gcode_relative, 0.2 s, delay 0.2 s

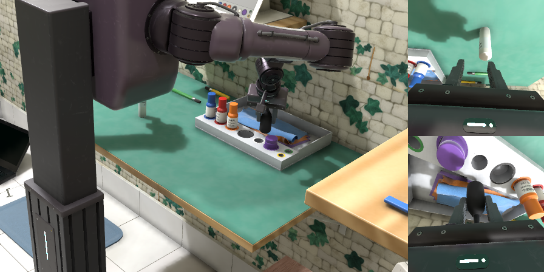R 548 -62 93, 36 23 -91, -54 84 0, 34. L 385 304 114, 46 -1 -89, 3 100 0, 43. Base. Camera -694 -990 852, 64 61 -48, 71 -71 5

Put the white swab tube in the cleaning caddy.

T1 G91 G1 X-16.0 Y11.5 Z-2.5 A0.1 B0.0 C0.2 S30.6
T2 G91 G1 X3.5 Y1.9 Z-16.0 A0.3 B-0.2 C0.5 S43.4
